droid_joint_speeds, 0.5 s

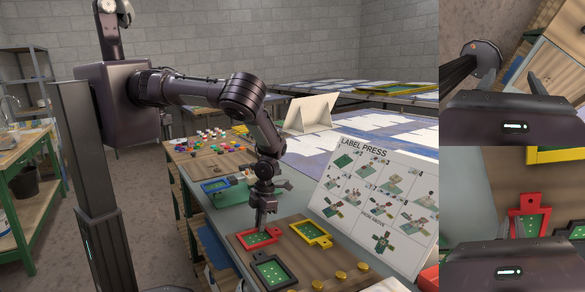R joints 72 84 -114 105 -57 -5 -50, 269 -417 25, -16 7 -98, -38 -92 0, 11. L joints 124 69 -133 129 -75 2 59, 356 287 212, 0 0 -100, 100 5 0, 70. Torso joints 813. Base. Camera -350 -961 575, 63 72 -29, 73 -67 -9

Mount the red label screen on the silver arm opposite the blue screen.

[0.18, 0.08, 0.25, 0.04, -0.34, 0.18, 0.57, 1.00, 0.00, 0.00, 0.00, 0.00, 0.00, 0.00, 0.00, 0.36, 0.000, 0.000, 0.000, 0.000]
